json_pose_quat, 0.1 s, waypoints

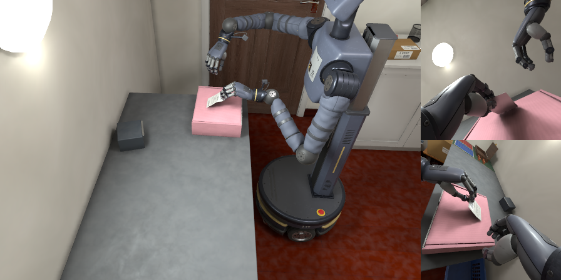R 545 -145 977, 4 6 -100, 52 85 7, 30, tips 15 25 124, 21 69 125, 4 70 125, -12 70 122, -27 72 109. L 510 12 945, 82 -13 -56, -57 -6 -82, 0, tips 15 -43 123, 20 -54 125, 4 -55 125, -12 -50 121, -28 -52 109. Base. Camera 518 1270 1879, 3 -71 -70, -100 -5 1
{"right": {"position": [0.545, -0.145, 0.977], "rotation": [0.012, 0.270, 0.962, 0.032], "gripper": 0.030, "thumb": [0.015, 0.025, 0.124], "index": [0.021, 0.069, 0.125], "middle": [0.004, 0.070, 0.125], "ring": [-0.012, 0.070, 0.122], "little": [-0.027, 0.072, 0.109]}, "left": {"position": [0.510, 0.012, 0.945], "rotation": [0.278, -0.621, 0.628, -0.378], "gripper": 0.000, "thumb": [0.015, -0.043, 0.123], "index": [0.020, -0.054, 0.125], "middle": [0.004, -0.055, 0.125], "ring": [-0.012, -0.050, 0.121], "little": [-0.028, -0.052, 0.109]}, "base": [0.000, 0.000, 0.000]}

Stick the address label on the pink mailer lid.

{"right": {"thumb": [0.015, 0.024, 0.124], "index": [0.021, 0.070, 0.125]}, "left": {"position": [0.505, 0.012, 0.939], "rotation": [0.273, -0.615, 0.636, -0.377], "thumb": [0.016, -0.049, 0.122], "index": [0.020, -0.048, 0.122], "middle": [0.004, -0.051, 0.123], "little": [-0.028, -0.053, 0.109]}}
